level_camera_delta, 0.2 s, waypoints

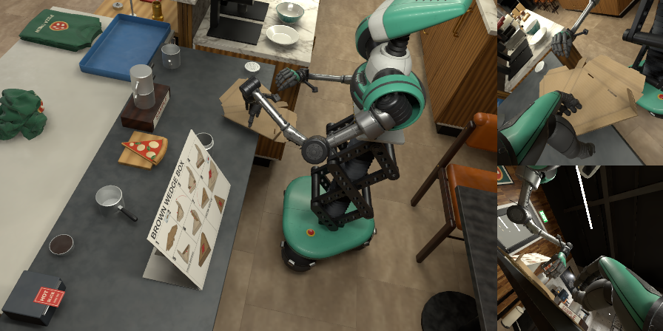R 269 1169 1443, -72 24 -65, -3 -95 -31, 6, tips 15 36 124, 21 58 126, 4 57 126, -12 58 122, -28 60 110. L 136 1138 1189, -6 98 -20, -31 -20 -93, 71, tips 15 -4 124, 21 -90 125, 4 -90 125, -13 -90 122, -28 -92 108. Base. Camera 2096, 8 77 63, 99 -10 0

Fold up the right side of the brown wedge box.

R497532491493498511501t500499500i500499499m500500500l500500500 L500512501500500500499t500500500i500500500m500500500r500500500l500500500 B500500500
